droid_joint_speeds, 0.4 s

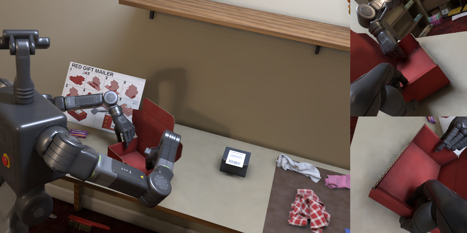R joints 57 28 -60 79 75 -79 -47, 493 -121 24, -1 -24 -97, 4 97 -24, 14, tips 16 27 123, 16 68 124, 6 43 71, -10 40 63, -21 39 57. L joints 50 32 -47 75 95 -74 -67, 499 114 53, 2 -19 -98, 2 98 -19, 13, tips 15 -27 124, 15 -67 125, 6 -43 73, -10 -40 66, -21 -39 59. Torso joints 321. Base. Camera -494 -1154 1114, 63 61 -48, 74 -67 12

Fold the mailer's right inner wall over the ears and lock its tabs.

[0.05, 0.04, -0.06, 0.03, 0.06, 0.02, 0.02, 1.00, 0.003, 0.016, -0.004, 0.003, -0.014, -0.003, 0.000, 0.000, -0.003, 0.000, 0.001, -0.003, -0.002, 0.002, -0.004, 0.00, 0.00, 0.00, 0.01, 0.00, 0.00, 0.01, 0.87, 0.000, 0.000, 0.000, 0.000, 0.000, 0.000, 0.000, 0.000, 0.000, 0.000, 0.000, 0.000, 0.000, 0.000, 0.000, -0.002, 0.000, 0.000, 0.000]
